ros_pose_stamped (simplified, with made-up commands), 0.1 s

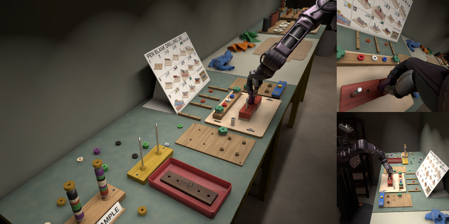R 497 -30 90, 0 0 -100, 87 -48 0, 13, tips 13 25 104, 20 51 105, 5 51 105, -9 35 47, -18 36 43. Base. Camera -28 862 588, 67 -55 -51, -65 -76 -5
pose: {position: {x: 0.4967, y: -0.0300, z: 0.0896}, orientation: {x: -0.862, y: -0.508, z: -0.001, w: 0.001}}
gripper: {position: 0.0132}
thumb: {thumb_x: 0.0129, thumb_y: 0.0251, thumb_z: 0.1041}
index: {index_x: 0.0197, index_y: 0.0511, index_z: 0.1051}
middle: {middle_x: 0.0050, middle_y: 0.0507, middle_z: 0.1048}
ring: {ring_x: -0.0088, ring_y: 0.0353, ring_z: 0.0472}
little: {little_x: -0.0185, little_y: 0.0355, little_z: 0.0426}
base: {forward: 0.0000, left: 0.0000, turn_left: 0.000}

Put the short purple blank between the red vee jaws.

pose: {position: {x: 0.4969, y: -0.0307, z: 0.0895}, orientation: {x: -0.859, y: -0.512, z: 0.002, w: 0.001}}
gripper: {position: 0.0000}
thumb: {thumb_x: 0.0138, thumb_y: 0.0367, thumb_z: 0.1001}
index: {index_x: 0.0188, index_y: 0.0454, index_z: 0.1029}
middle: {middle_x: 0.0048, middle_y: 0.0455, middle_z: 0.1026}
ring: {ring_x: -0.0090, ring_y: 0.0355, ring_z: 0.0471}
little: {little_x: -0.0181, little_y: 0.0355, little_z: 0.0424}
base: {forward: 0.0000, left: 0.0003, turn_left: 0.000}
